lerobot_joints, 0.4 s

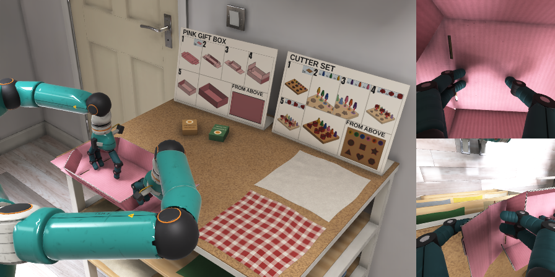R joints 104 91 -71 117 112 -68 -42, 462 -214 50, 0 36 -93, 0 93 36, 44, tips 0 -31 130, 12 30 130, -12 30 131. L joints 113 47 -73 92 -89 91 -19, 533 61 18, 0 1 -100, 1 -100 -1, 69, tips 0 43 144, 12 -43 145, -12 -43 145. Torso joints 344. Base. Camera -197 -973 897, 65 55 -53, 64 -76 0
{"right_j1.pos": 103.8, "right_j2.pos": 90.7, "right_j3.pos": -70.7, "right_j4.pos": 116.9, "right_j5.pos": 112.1, "right_j6.pos": -68.3, "right_j7.pos": -42.4, "right_grip.pos": 35, "right_thumb_x.pos": 0.0, "right_thumb_y.pos": -31.4, "right_thumb_z.pos": 129.9, "right_index_x.pos": 11.5, "right_index_y.pos": 30.2, "right_index_z.pos": 130.2, "right_middle_x.pos": -11.5, "right_middle_y.pos": 29.7, "right_middle_z.pos": 130.9, "left_j1.pos": 113.3, "left_j2.pos": 47.2, "left_j3.pos": -72.7, "left_j4.pos": 92.3, "left_j5.pos": -89.4, "left_j6.pos": 91.0, "left_j7.pos": -19.2, "left_grip.pos": 55, "left_thumb_x.pos": 0.0, "left_thumb_y.pos": 43.4, "left_thumb_z.pos": 144.1, "left_index_x.pos": 11.5, "left_index_y.pos": -43.1, "left_index_z.pos": 145.3, "left_middle_x.pos": -11.5, "left_middle_y.pos": -43.1, "left_middle_z.pos": 145.2, "t1.pos": 343.9, "forward.pos": 0.0, "left.pos": 0.0, "turn_left.pos": 0.0}

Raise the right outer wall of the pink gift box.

{"right_j1.pos": 107.5, "right_j2.pos": 87.5, "right_j3.pos": -68.6, "right_j4.pos": 115.0, "right_j5.pos": 113.4, "right_j6.pos": -72.6, "right_j7.pos": -38.8, "right_grip.pos": 35, "right_thumb_x.pos": 0.0, "right_thumb_y.pos": -30.6, "right_thumb_z.pos": 129.4, "right_index_x.pos": 11.5, "right_index_y.pos": 30.5, "right_index_z.pos": 130.3, "right_middle_x.pos": -11.5, "right_middle_y.pos": 29.5, "right_middle_z.pos": 130.9, "left_j1.pos": 112.2, "left_j2.pos": 46.9, "left_j3.pos": -73.3, "left_j4.pos": 92.0, "left_j5.pos": -90.0, "left_j6.pos": 89.8, "left_j7.pos": -19.6, "left_grip.pos": 58, "left_thumb_x.pos": 0.0, "left_thumb_y.pos": 47.1, "left_thumb_z.pos": 144.9, "left_index_x.pos": 11.5, "left_index_y.pos": -43.5, "left_index_z.pos": 145.4, "left_middle_x.pos": -11.5, "left_middle_y.pos": -43.1, "left_middle_z.pos": 146.4, "t1.pos": 343.4, "forward.pos": 0.1, "left.pos": 0.0, "turn_left.pos": 0.0}
